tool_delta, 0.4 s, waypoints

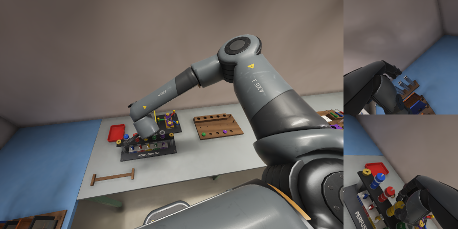R -152 534 343, 2 100 6, -51 -4 86, 16, tips 14 31 123, 25 62 124, 6 66 124, -14 43 56. L -663 366 25, -1 100 0, 100 1 7, 96, tips 17 13 122, 29 -106 123, 6 -107 125, -18 -107 121. Base. Head -17 48. Camera 722, 0 74 67, 100 0 0

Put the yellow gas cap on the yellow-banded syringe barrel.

R499499500500500500504t500498500i500503500m500502500r500500500 L500499500500500502500 B500500500
